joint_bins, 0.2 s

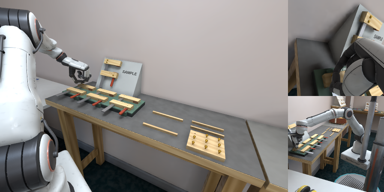R joints -70 36 71 -71 91 74, 431 581 47, 9 -3 -100, 95 -31 9, 0, tips 24 57 154, 27 73 156, 10 64 89, -14 61 79, -31 59 72. Torso joints 388. Base. Camera 95 -330 392, 65 63 -42, 72 -69 6

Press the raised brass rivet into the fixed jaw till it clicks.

128 128 127 128 129 126 0 128 128 128 128 128 128 128 128 128 128 128 128 128 128 128 128 128 128 128
